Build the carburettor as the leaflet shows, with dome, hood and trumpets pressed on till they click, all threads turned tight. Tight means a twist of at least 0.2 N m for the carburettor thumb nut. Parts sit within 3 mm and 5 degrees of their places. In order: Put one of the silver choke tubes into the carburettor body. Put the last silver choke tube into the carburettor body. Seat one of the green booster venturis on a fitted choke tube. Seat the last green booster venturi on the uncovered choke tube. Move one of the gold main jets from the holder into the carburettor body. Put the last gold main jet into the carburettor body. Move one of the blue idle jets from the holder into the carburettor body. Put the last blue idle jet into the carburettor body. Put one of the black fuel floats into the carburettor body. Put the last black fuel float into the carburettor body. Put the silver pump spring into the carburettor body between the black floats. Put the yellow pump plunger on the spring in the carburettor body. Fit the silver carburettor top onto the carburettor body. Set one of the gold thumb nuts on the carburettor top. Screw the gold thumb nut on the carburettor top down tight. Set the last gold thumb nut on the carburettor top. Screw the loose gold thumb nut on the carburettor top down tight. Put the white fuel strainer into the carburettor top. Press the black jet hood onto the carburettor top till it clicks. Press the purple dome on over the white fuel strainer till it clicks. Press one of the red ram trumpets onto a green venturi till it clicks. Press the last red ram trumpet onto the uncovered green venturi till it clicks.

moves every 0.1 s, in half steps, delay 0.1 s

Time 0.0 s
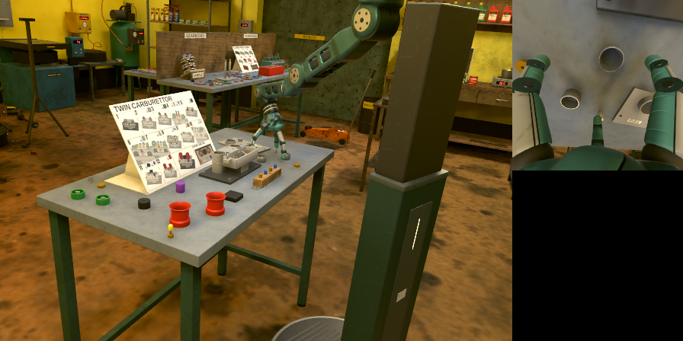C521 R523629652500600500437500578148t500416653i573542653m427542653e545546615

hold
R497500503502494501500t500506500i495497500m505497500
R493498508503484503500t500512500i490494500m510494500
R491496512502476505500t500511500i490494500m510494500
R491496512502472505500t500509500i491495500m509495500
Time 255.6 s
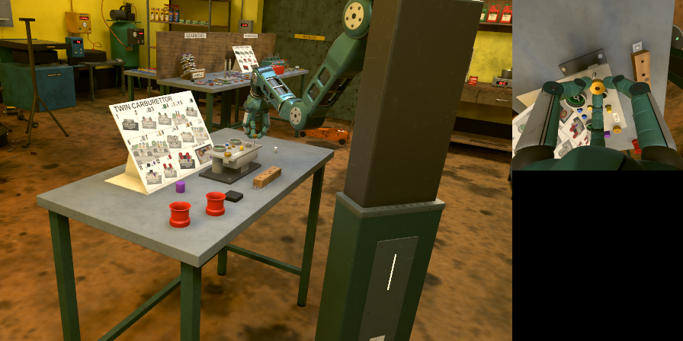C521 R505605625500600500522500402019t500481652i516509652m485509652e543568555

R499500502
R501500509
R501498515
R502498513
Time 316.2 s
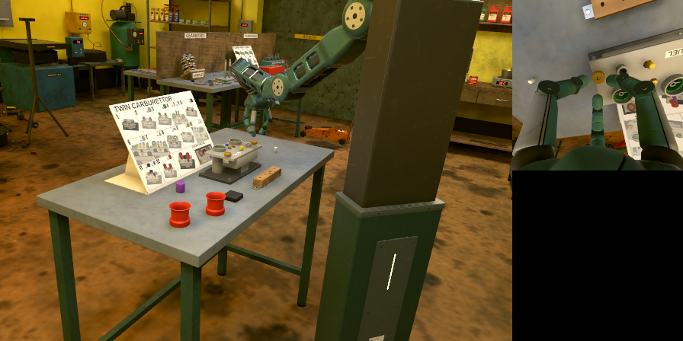C521 R507603628501600501404501471032t500476652i521512653m479512653e529550570

R502502505 B515499458
B519499448
R502502505 B522499439
R503500503499502502500 B525498432
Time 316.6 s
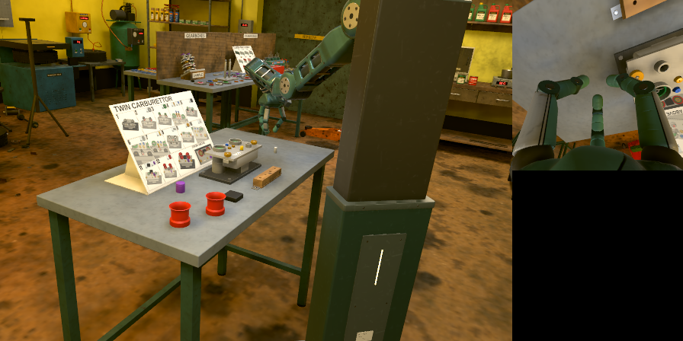C521 R522603642501600500402501482032t500476652i521512653m479512653e535550580

B527498425
B529498422
B529498422
B529498420
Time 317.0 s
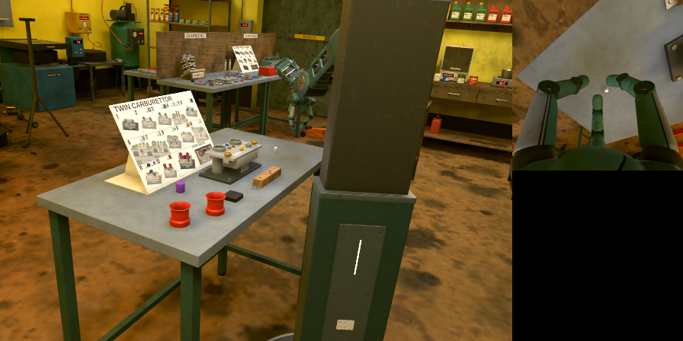C521 R552603662500600500400500505032t500476652i521512653m479512653e551550597

B528498423
B527498427
B524498434
B521498442
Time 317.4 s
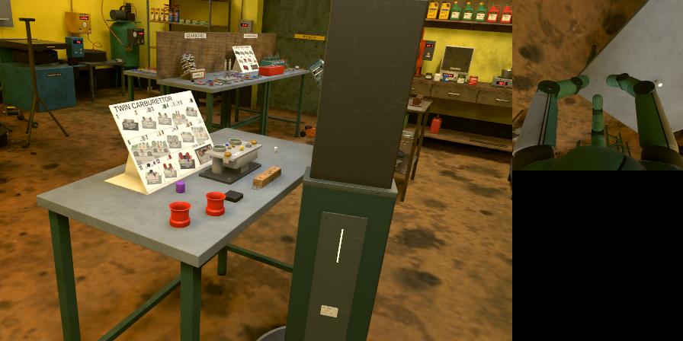C521 R590603675500600500404500529032t500476652i521512653m479512653e576550614

R499500497 B517499453
B514499464
B509499476
R496498499 B505499487
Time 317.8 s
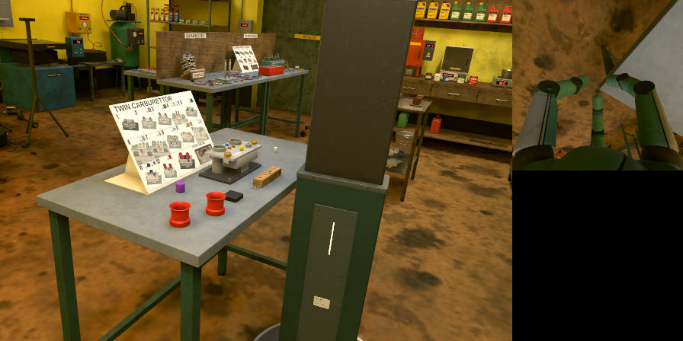C521 R608603678500600500408500539032t500476652i521512653m479512653e586550618

R494498498 B502499500
B505499513
B510500527
R499502504500498500500 B515500541
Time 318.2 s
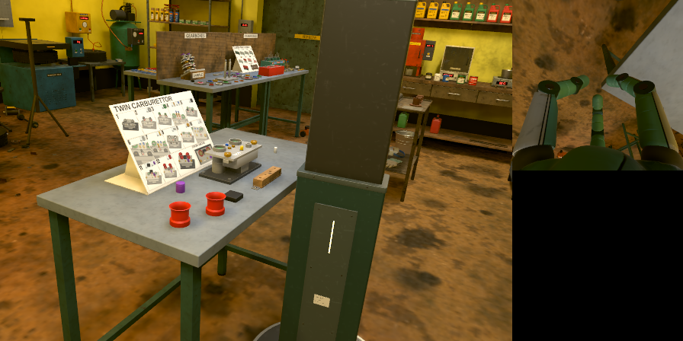C521 R607603679500600500408500539032t500476652i521512653m479512653e587550620

B519500553
R498504506 B523501563
B527501572
R496498501 B529502579
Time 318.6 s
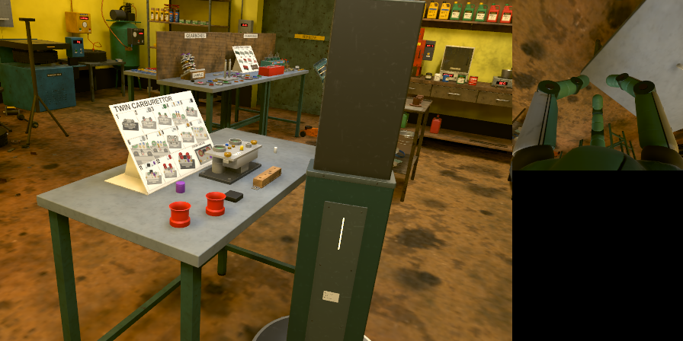C521 R583603692500600500402500521032t500476652i521512653m479512653e574550631

B530502584
B530502586
B531502584
B530502582
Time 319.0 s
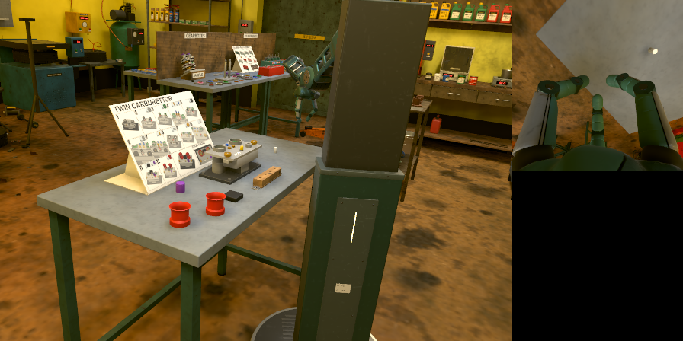C521 R550603702500600500400500498032t500476652i521512653m479512653e555550640

B528502576
R501500498 B524502569
B521502559
B517501547
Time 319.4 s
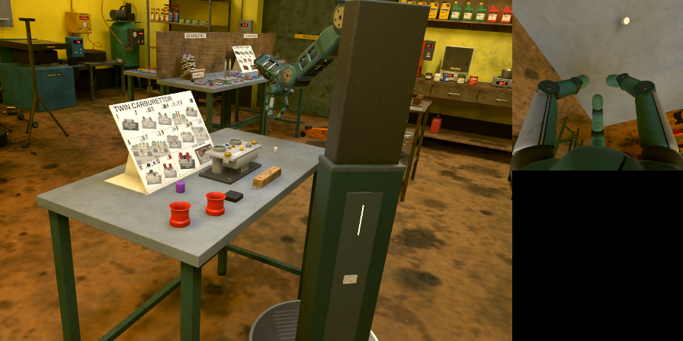C521 R523603704500600500402500480032t500476652i521512653m479512653e542550643

B513501533
R504498499 B508501519
R504498499500500500500
R504498499
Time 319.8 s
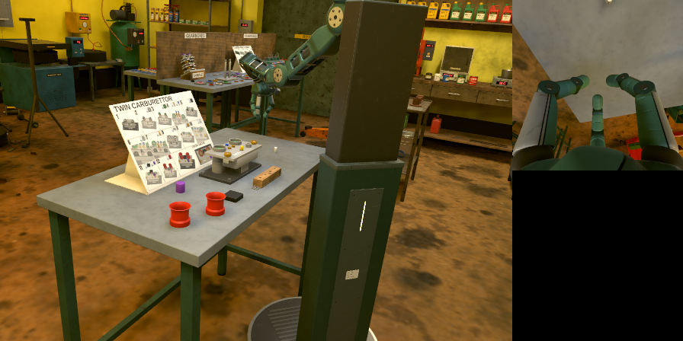C521 R510603703500600500404500472032t500476652i521512653m479512653e532550644

R503498499
hold
hold
hold
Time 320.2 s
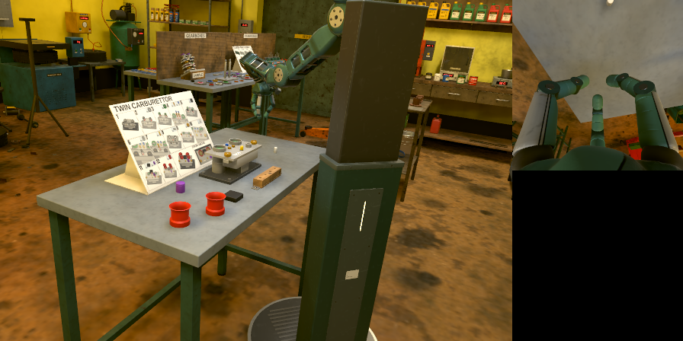C521 R511603703500600500404500472032t500476652i521512653m479512653e532550645

R509512488500494500500t500497500i502501500m498501500
R520522473500488500500
R534538453500482500500m498501500
R543548441500476500500
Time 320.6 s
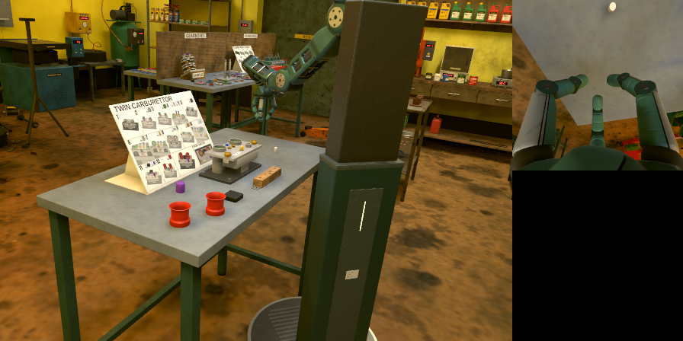C521 R514606700500600500406500467036t500474652i523513653m477513653e534554641

R550558433500472500500
R552560434500472500500
R549558435500472500500
R545554440500474500500
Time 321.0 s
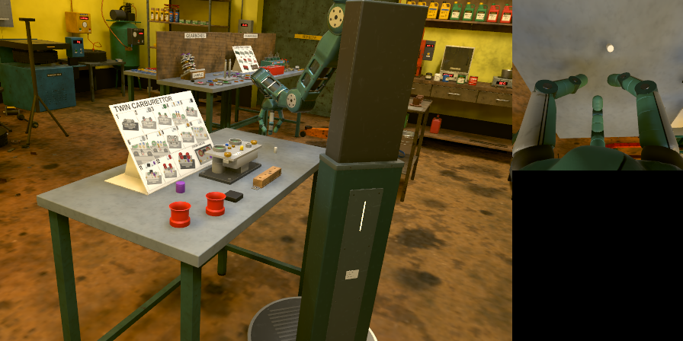C521 R525619684500600500415500447037t500473652i523513653m477513653e548573622

R534542453500480500500
R525530467500486500500
R512514483
hold
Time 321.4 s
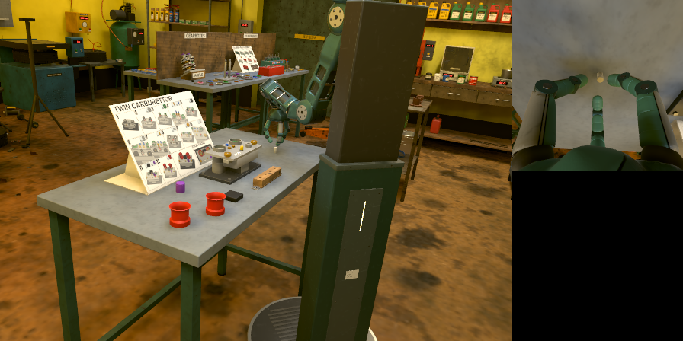C521 R531626677500600500422500438037t500473652i523513653m477513653e554577613

hold
hold
R496514499499500497500t500505500i495497500m505497500
R494526498
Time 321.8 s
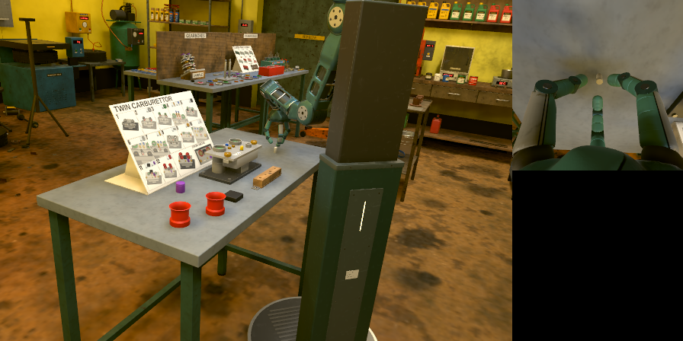C521 R531627677500600500422500438035t500474652i522513653m478513653e555577613

R494530500t500505500i495497500
R497528501t500505500i495497500m505497500
R500518500t500505500i495497500m505497500
Rt500505500i495497500m505497500
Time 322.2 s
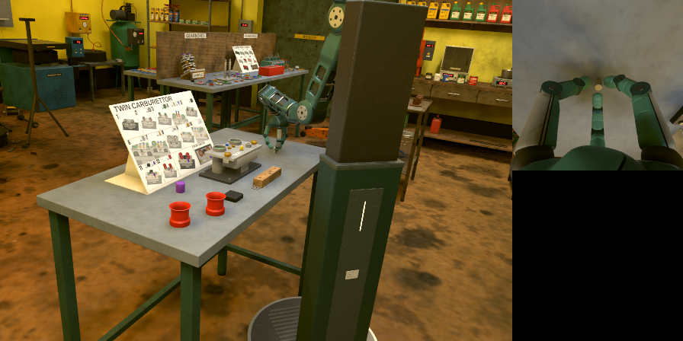C521 R530632677501600500422501438020t500481652i516509653m484509653e555577613

R500500500t500505500i495497500m505497500
Rt500505500i495497500m505497500
Rt500505500i495497500m505497500
Rt500505500i498499499m501499499
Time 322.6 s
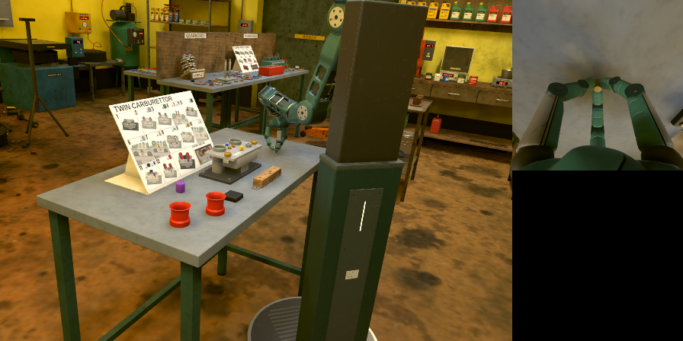C521 R530632677501600500422501438010t500487653i511506654m488507654e555577612

R500496500t500503498i495497497m505497497
R498482495500498500500t500505496i490494494m509495494
R494464487500494500500t500508495i487493492m513493492
R486456469500482500500i488493493m512493493
